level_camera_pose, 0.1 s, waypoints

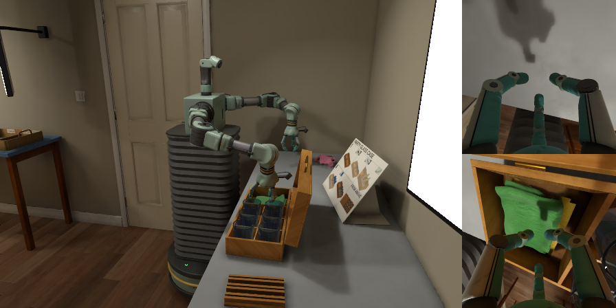R 156 592 1275, 8 94 33, -53 32 -78, 58, tips 0 -19 147, 16 10 147, -63 36 147. L 366 550 1879, 0 100 0, 60 0 -80, 41, tips 0 28 147, 25 -14 146, -25 -14 147. Base. Camera 670, 0 29 96, 100 1 0
R539648569508594533447532422058t500500500i500500500m500500500 L592637720500600500560500420041t500500500i500500500m500500500 B500500500

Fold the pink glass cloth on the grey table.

R539637570504598517439516423058m501499500 L592638720500600500561500421041
